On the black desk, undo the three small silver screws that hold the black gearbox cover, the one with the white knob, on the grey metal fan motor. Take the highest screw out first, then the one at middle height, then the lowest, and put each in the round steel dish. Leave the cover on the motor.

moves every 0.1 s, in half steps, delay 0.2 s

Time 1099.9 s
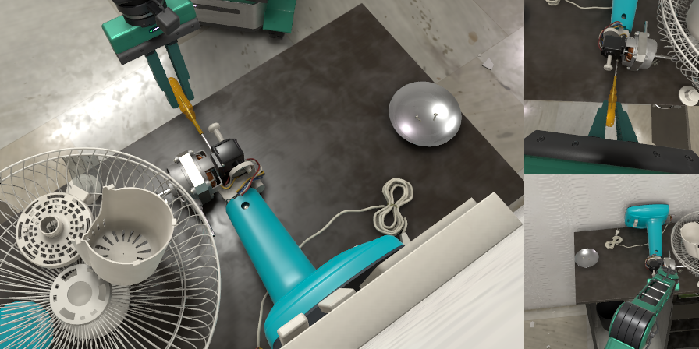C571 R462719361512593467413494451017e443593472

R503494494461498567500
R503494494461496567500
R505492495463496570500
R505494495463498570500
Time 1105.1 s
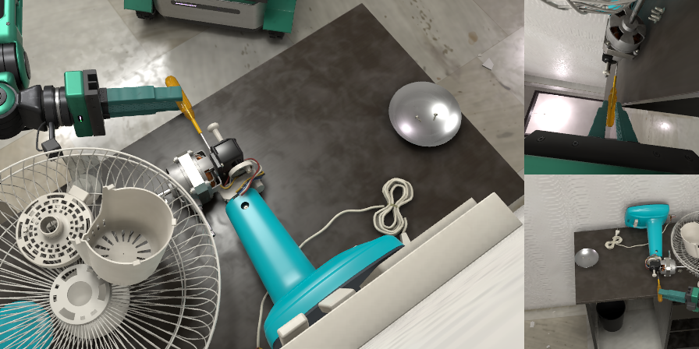C571 R462718361597516517485599491017e385687450

hold
hold
R506496499492502513500
R506496497484502528500
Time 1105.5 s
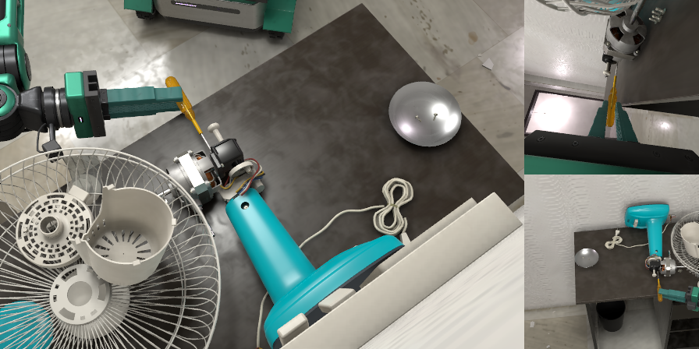C571 R462718361597516518485599491017e386687450

R507496495476504541500
R507498495469504548500
R507496495469502550500
R505496495469502552500
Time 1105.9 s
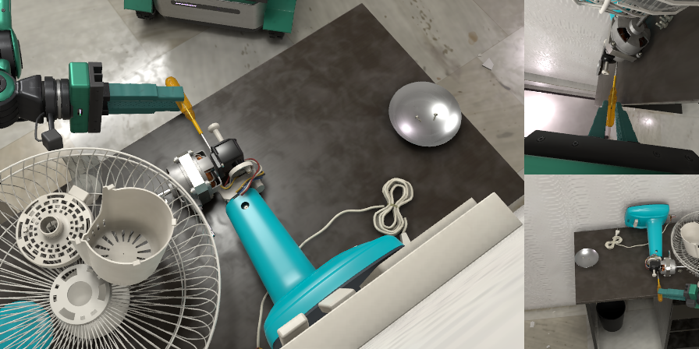C571 R462718361591539515464591480017e384664451

R505496495467502552500
R505498495467502554500
R505498495467500554500
R505496495464500558500
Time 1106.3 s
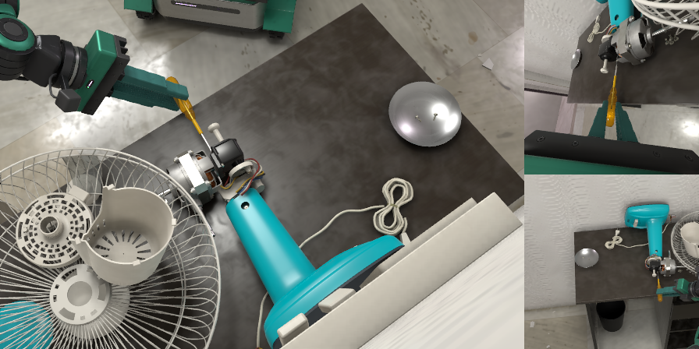C571 R462718361574568504438570465017e393636454

R505496495461500563500
R503496494459500565500
R503494494461498565500
R503494494461498565500
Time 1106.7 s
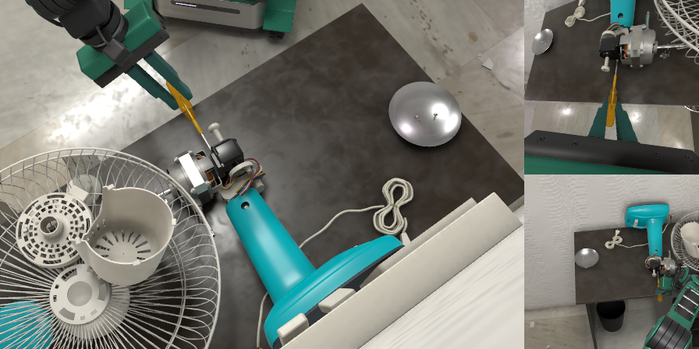C571 R462719361535592481415523452017e430599467

R503494494461498567500
R503494494461498567500
R503494494461496565500
R503494494461496567500
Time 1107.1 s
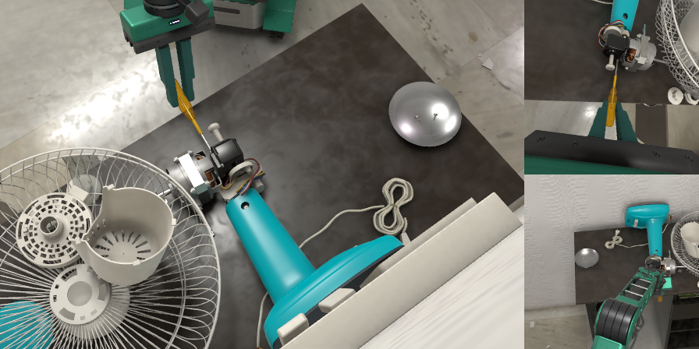C571 R461719361496591459416475453017e453592475

R503494496461496567500
R504494497461498569500
R503494496461498569500
R504494497465496564500
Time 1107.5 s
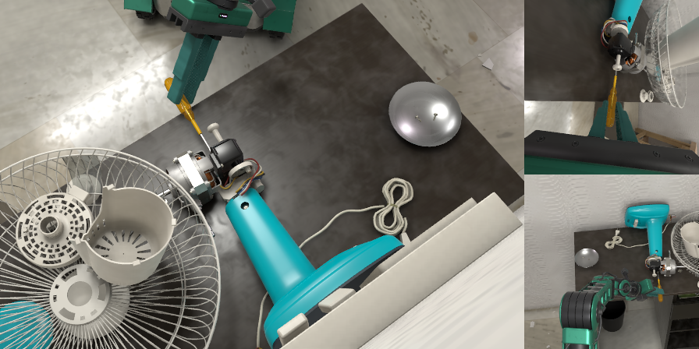C571 R461719360458565437439428466017e481600477

R504494497473496551500
R504494497481496534500
R504496497490496517500
hold
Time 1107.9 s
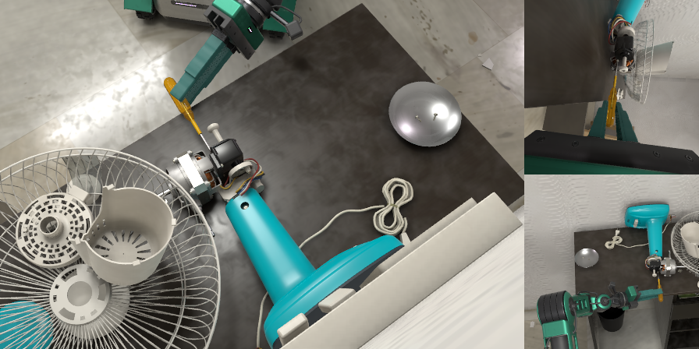C571 R461718360437521425480403489017e510630474

hold
R502496502
R497498506500496498500
R495498507508498485500
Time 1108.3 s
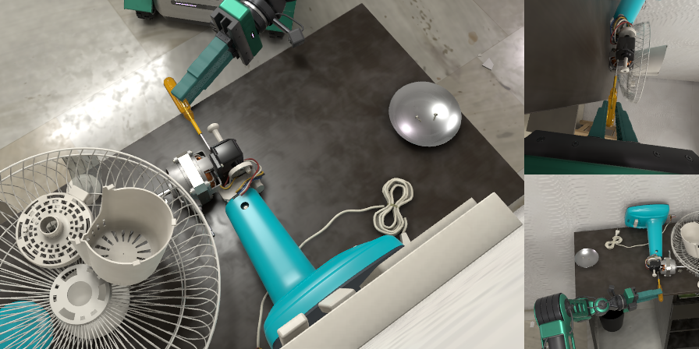C571 R461718360437517424484402491017e511632474

R495498507519498466500e444426499
R499498508531500448500e408384508
R501500506539500435500
R503498504544500427500
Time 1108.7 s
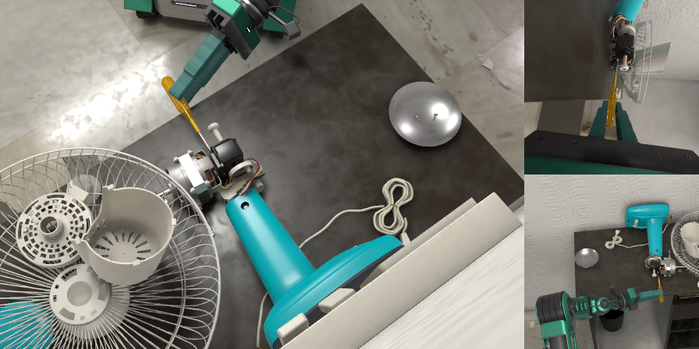C571 R460718361440528425473405486017e506622475

R501496504546500423500
R504496503544498423500
R504496503540496429500
R502494502539498431500
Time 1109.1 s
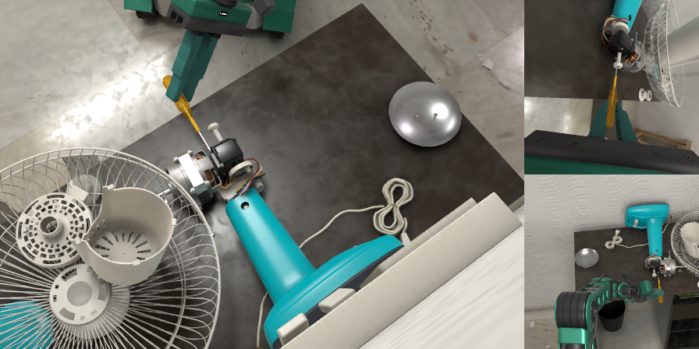C571 R460719361465573441432437462017e476596479

R502496502539498433500
R500498502539500433500
R499500504537500432500
R497500504537498434500
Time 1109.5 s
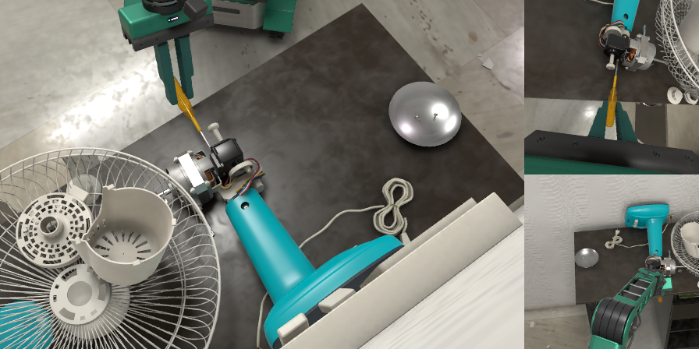C571 R461718361508593465414489451017e447592474

R496500503537498432500
R497498504534500438500
R496500503532502444500
R499498504529500445500
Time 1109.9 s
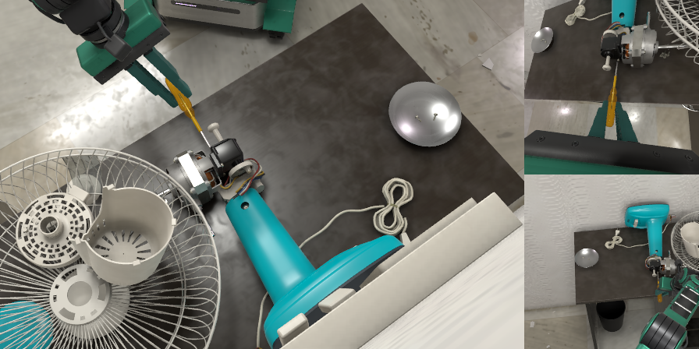C571 R462718362554584493423546456017e408616458

R497500504529500447500
R497500504529502449500e428720468
R497502504529502447500e453718478
R499500506529500447500e482710482
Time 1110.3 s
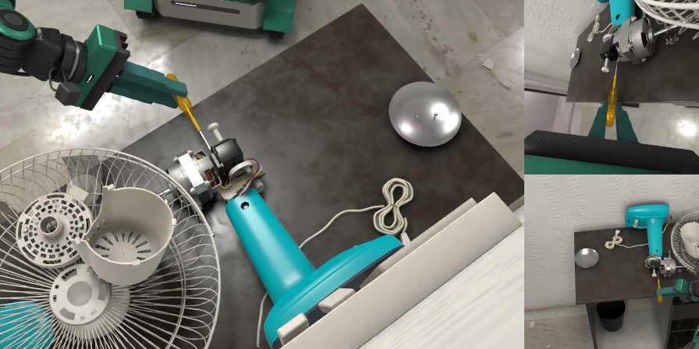C571 R461718362581558508446579469017e387651452

R501498506527500451500
R501500506524500459500
R501500504515502476500
R505500505505500491500
